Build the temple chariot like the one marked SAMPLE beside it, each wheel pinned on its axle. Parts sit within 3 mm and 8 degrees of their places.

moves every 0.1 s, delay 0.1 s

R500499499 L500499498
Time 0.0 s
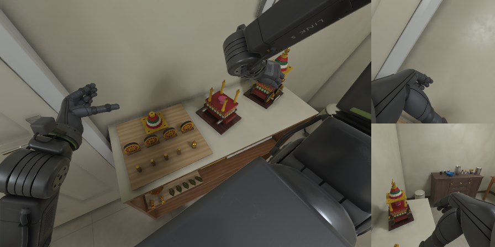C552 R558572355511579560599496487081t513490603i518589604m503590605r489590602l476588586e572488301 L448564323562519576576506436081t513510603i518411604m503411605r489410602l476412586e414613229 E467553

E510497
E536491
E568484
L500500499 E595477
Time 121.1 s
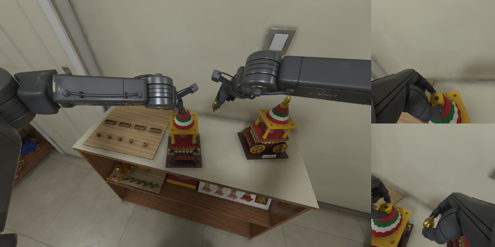C544 R525575351466594507521500598009t514523604i514551606m505538553r492536547l482535542e603531290 L497586358540590516532503405015t513480604i513443606m506462552r492464547l482465543e415538305 E500545

R498499499 L484489494500501500500t500508500i500491499m500501505
R491499501 L475484492500502499500t500504500m500500506r500502506l501502505e475492485
R482498503 L469482491500503499500m500500505r500500503l500500503
R473498505 L464482490500503499500m500500504r500500503l500500502
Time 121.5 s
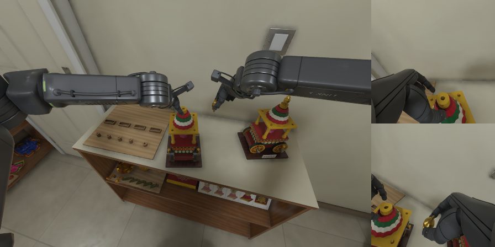C544 R524575352466594507521500598009t514523604i514551606m505538553r492536547l482535542e601530291 L492583356540590516531503405026t513487604i513434605m506463558r492466552l482467547e408536301 E500545

R468498506e472492519 L461484490499503500500m500500503r500500502l500500501
R466498507 L460486490498503499500l500500501
R466497507501500499500 L461488491498503499500i500501500r500500502
R466497507 L466490492r500500501l500500501
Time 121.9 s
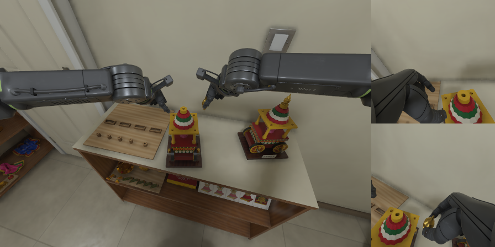C544 R514575354467594507521500598009t514523604i514551606m505538553r492536547l482535542e592528297 L480578354542590514528502404026t513487604i513434605m506463562r492465554l482466549e397535293 E500545

R466497507 L473492493499502499500r500501501l501501501
R467497507 L483495495l501501501
R469499506
R477502504
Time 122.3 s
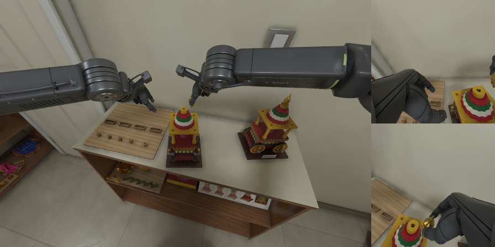C544 R503574357468594507521500598009t514523604i514551606m505538553r492536547l482535542e582527303 L471576352543589512526500403026t513487604i513435605m506463562r492466555l482467550e391536287 E500545

R487505502
R495504500
R499502499
hold
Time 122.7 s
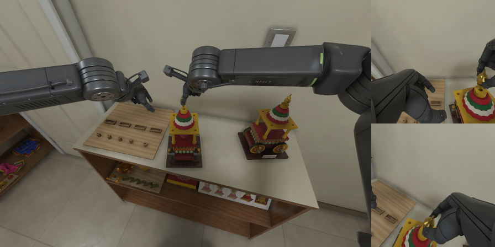C544 R498576358468594508521499598009t514523604i514551606m505538553r492536547l482535542e579528304 L471576352543589512526500403026t513487604i513435605m506463562r492466555l482467550e391536287 E500545

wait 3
R501500499
R502500499
L502499499
hold
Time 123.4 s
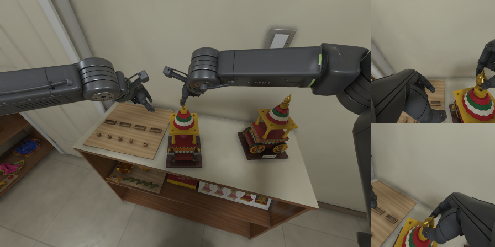C544 R498576358467594508521499598009t514523604i514551606m505538553r492536547l482535542e579528304 L471576352543589512526500403026t513487604i513435605m506463562r492466555l482467550e391536287 E500545

hold
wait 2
R501500499
R502501499
R502502499
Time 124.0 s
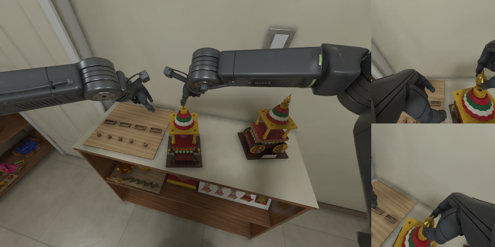C544 R499576358467594508521499598009t514523604i514551606m505538553r492536547l482535542e579528304 L471575352543590512526500403026t513487604i513435605m506463562r492466555l482467550e391536287 E500545

R502502498
R501503498
R501504499
R501505499
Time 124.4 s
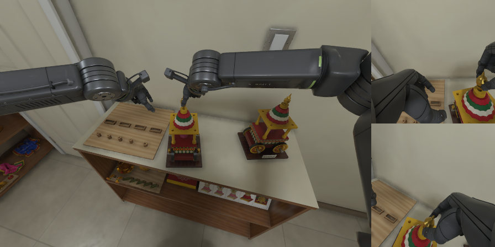C544 R499577358467594508521499598009t514523604i514551606m505538553r492536547l482535542e579529304 L471575352543590512526500403026t513487604i513435605m506463562r492466555l482467550e391536287 E500545

R501506499
R501507499
R501507499
hold
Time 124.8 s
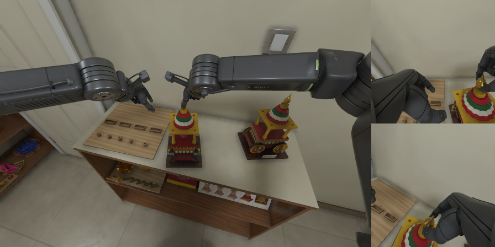C544 R499580358467594508521499598009t514523604i514551606m505538553r492536547l482535542e579530305 L471575352543590512526500403026t513487604i513435605m506463562r492466555l482467550e391536287 E500545

R500502498
hold
hold
hold
R501499499500499499500t502510497i501491497
